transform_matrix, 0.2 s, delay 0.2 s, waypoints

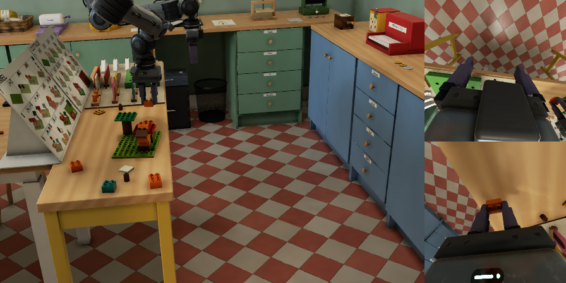R 316 -161 829, 0 0 -100, -98 21 0, 31. L 495 171 894, 0 0 -100, 0 -100 0, 94. Base. Camera 416 -1845 1389, 6 91 -40, 100 -9 -4
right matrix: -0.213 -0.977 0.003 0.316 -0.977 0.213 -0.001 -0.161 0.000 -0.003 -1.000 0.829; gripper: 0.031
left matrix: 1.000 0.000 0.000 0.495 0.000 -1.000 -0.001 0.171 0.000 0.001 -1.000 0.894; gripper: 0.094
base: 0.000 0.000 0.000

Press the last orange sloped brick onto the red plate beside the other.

right matrix: -0.229 -0.973 -0.004 0.314 -0.973 0.229 -0.002 -0.257 0.003 0.003 -1.000 0.856; gripper: 0.022
left matrix: 1.000 0.000 0.000 0.495 0.000 -1.000 0.000 0.171 0.000 0.000 -1.000 0.894
base: 0.000 0.000 0.001
